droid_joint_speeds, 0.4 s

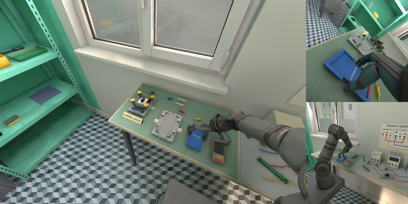R joints 40 21 49 117 30 47 -101, 402 134 17, 0 0 -100, 4 100 0, 66, tips 13 0 105, 18 79 105, 4 79 105. Torso joints 442. Base. Head 26 45. Camera 12 194 594, 63 31 -71, 44 -90 0

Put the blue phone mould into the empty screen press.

[0.00, 0.00, 0.00, 0.00, 0.00, 0.00, 0.00, 0.30, 0.000, 0.009, 0.001, 0.000, -0.015, 0.000, 0.000, -0.013, 0.000, 0.000, 0.000, 0.000, 0.000, 0.00, 0.00]
